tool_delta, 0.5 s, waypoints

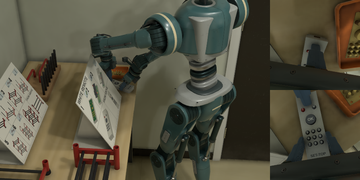R -57 1249 1857, -43 86 26, 50 -1 86, 51. L -138 1239 1903, 10 99 -5, 49 0 87, 0. Base. Camera 1272, 0 57 82, 100 0 0

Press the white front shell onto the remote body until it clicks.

R501501496501499500491 L496500459500499500501 B500500500
